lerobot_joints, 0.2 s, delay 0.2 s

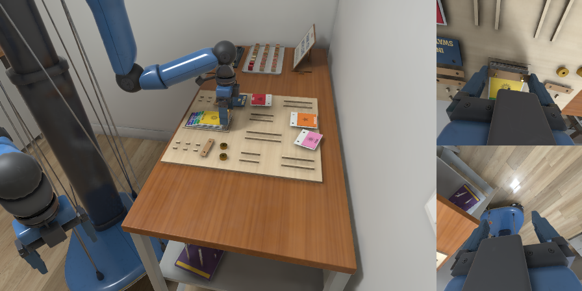R joints -7 9 105 0 -114 7, 474 -166 90, 0 0 -100, 0 -100 0, 94. L joints 49 -5 114 0 -109 -12, 291 453 55, 0 0 -100, 59 -81 0, 89. Torso joints 730. Base. Camera 940 -117 626, -60 48 -64, 66 75 -5
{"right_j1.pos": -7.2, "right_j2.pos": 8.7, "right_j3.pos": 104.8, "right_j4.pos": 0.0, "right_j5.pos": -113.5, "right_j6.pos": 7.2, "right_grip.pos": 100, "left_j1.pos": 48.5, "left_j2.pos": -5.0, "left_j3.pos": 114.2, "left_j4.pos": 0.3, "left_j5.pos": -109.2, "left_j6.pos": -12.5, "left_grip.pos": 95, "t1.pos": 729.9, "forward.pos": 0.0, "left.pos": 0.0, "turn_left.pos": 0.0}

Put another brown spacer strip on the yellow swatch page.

{"right_j1.pos": -7.2, "right_j2.pos": 8.7, "right_j3.pos": 104.8, "right_j4.pos": 0.0, "right_j5.pos": -113.5, "right_j6.pos": 7.2, "right_grip.pos": 100, "left_j1.pos": 48.5, "left_j2.pos": -5.4, "left_j3.pos": 113.0, "left_j4.pos": 0.3, "left_j5.pos": -107.6, "left_j6.pos": -12.5, "left_grip.pos": 90, "t1.pos": 729.9, "forward.pos": -0.1, "left.pos": 0.0, "turn_left.pos": 0.0}
